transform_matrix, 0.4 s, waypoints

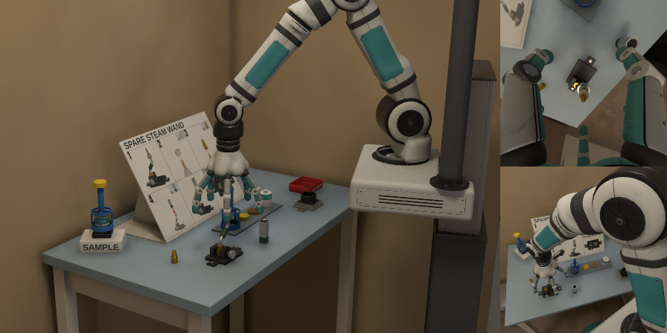R 480 147 140, 0 0 -100, -76 65 0, 150, tips 0 -80 147, 80 -26 147, 50 69 147, -50 68 147, -80 -26 147. Base. Camera 10 1860 814, 22 -93 -31, -97 -24 1
matrix: -0.647 -0.762 0.003 0.480 -0.762 0.647 0.000 0.147 -0.002 -0.002 -1.000 0.140; gripper: 0.150; thumb: 0.000 -0.080 0.147; index: 0.080 -0.026 0.147; middle: 0.050 0.069 0.147; ring: -0.050 0.068 0.147; little: -0.080 -0.026 0.147
base: 0.000 0.000 0.000

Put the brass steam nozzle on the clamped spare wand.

matrix: -0.454 -0.891 0.000 0.522 -0.891 0.454 -0.001 0.174 0.001 -0.001 -1.000 0.185; gripper: 0.125; thumb: 0.000 -0.071 0.146; index: 0.064 -0.021 0.146; middle: 0.040 0.055 0.147; ring: -0.040 0.055 0.147; little: -0.064 -0.021 0.146
base: -0.001 0.000 0.000
